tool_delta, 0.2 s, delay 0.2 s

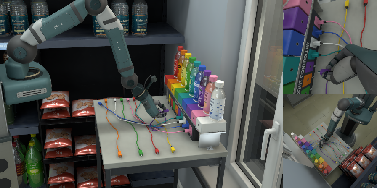R 115 696 1441, 64 45 62, 13 74 -66, 1, tips 16 35 124, 16 58 125, 6 45 62. Base. Camera 752, 1 39 92, 100 -1 0

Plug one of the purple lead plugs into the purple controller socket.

R513512531500501501499t501519493i503483494m500500500 B500500500
